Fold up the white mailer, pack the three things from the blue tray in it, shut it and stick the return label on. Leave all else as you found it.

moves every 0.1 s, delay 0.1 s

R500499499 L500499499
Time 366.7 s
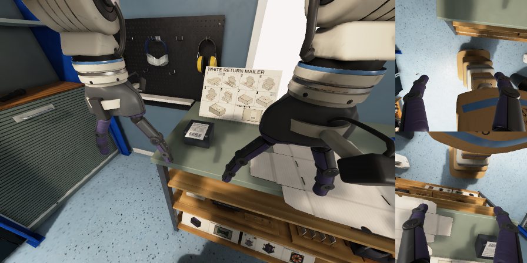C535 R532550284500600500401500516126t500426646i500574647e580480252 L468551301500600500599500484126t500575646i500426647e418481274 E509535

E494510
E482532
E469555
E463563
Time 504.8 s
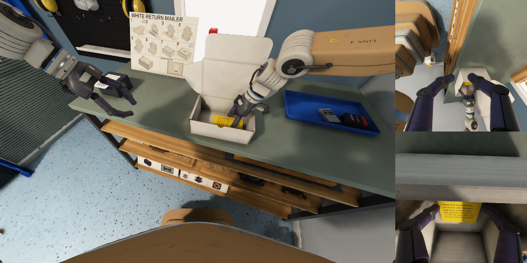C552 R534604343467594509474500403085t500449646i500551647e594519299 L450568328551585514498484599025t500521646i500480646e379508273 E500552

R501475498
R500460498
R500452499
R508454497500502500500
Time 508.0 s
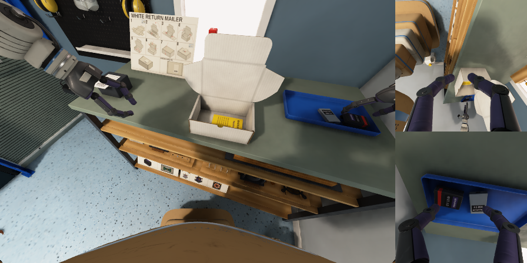C552 R660589343515594530403508523085t500449646i500551647e630519272 L450568328551585514498484599025t500521646i500480646e378508273 E500552

R511499502
hold
hold
hold
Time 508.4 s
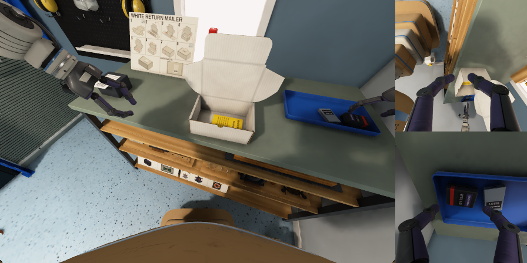C552 R667590345518594530405508531085t500449646i500551647e626521277 L450568328551585514498484599025t500521646i500480646e378508273 E500552

hold
hold
R497498499
R496498499
hold
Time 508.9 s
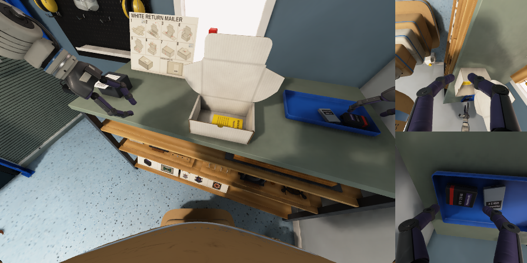C552 R667590345518594530405508531085t500449646i500551647e626521277 L450568328551585514498484599025t500521646i500480646e378508273 E500552

hold
R502504500500506500500
R505511501500511500500
R504517501501508499500
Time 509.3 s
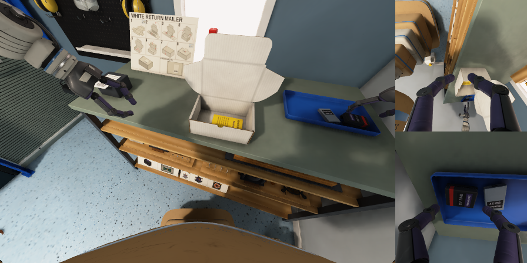C552 R668592345520594529407508537085t500449646i500551647e626522278 L450568328551585514498484599025t500521646i500480646e378508273 E500552

R501519499501503499500
R500517497
R499512498500501500500
R498506499
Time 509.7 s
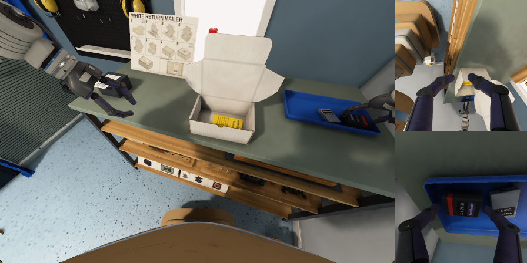C552 R669600346522594528409509542085t500449646i500551647e626526279 L450568328551585514498484599025t500521646i500480646e378508273 E500552

R498500499
hold
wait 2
Rt500506500i500495500
hold
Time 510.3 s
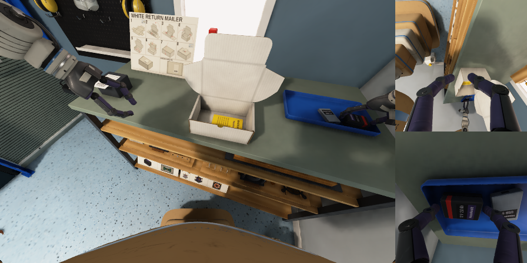C552 R669601346522594528410508542085t500449646i500551647e626528279 L450568328551585514498484599025t500521646i500480646e378508273 E500552

Ri500495500
Rt500497500i500495500
Ri500499500
Rt500504500i500490500
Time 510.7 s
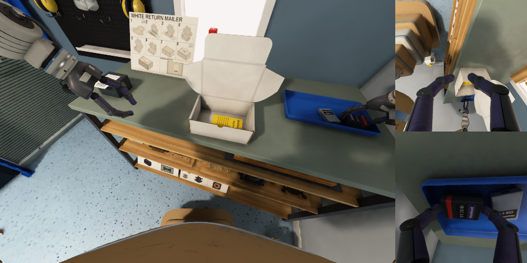C552 R669601346522594528410508542077t500452646i500546647e626528279 L450568328551585514498484599025t500521646i500480646e378508273 E500552

Rt500513499i500481498
Rt500519498i500473496
hold
Rt500519498i500473495
R498495498i500472495
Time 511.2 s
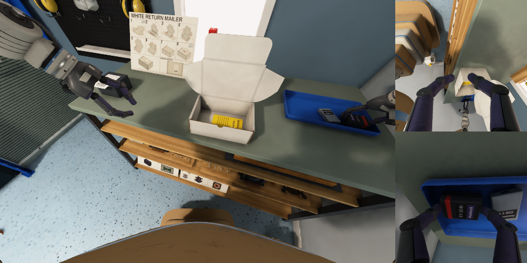C552 R669601346522594528410508542073t500454646i500543647e626528279 L450568328551585514498484599025t500521646i500480646e378508273 E500552

R498484498
R496471498500499500500
R484467496500494500500
R471470493500490500500
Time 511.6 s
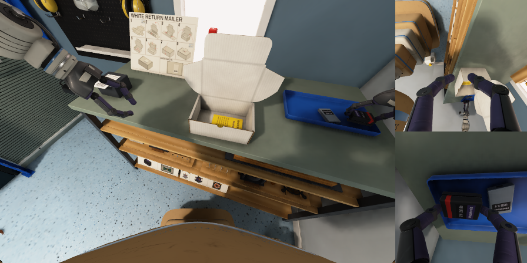C552 R667594345521594528409508540073t500454646i500543647e625525279 L449568328551585514498484599025t500521646i500480646e378508273 E500552

R461479491500486500500
R453486490500483500500
R450490490500482500500
R449491491500481500500
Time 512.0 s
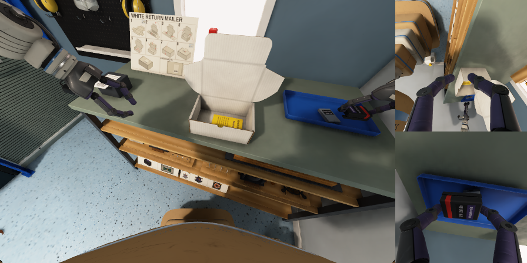C552 R650586343515593533402509519073t500454646i500543647e632519268 L450568328551585514499484599025t500521646i500480646e378508273 E500552

R450491491499482501500
R450491491499482501500
R450491491500481501500e499492497
R449491490500481501500e497490499
